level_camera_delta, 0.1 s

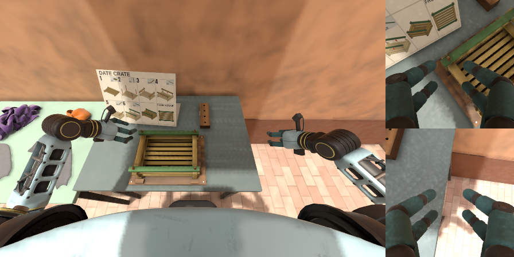R 358 503 280, -9 82 56, 99 0 15, 38, tips 19 -27 131, 19 27 131, -19 28 131, -19 -27 131. L -279 490 302, 35 82 45, 79 0 -61, 38, tips 19 27 131, 19 -27 131, -19 -27 131, -19 27 131. Base. Head 0 57. Camera 1489, 0 84 54, 100 0 0

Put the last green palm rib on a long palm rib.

R500500500t500500500i500500500m500500500r500499500 L464506491500475500501t500500501i500500500m500500500r500500500 B500500500
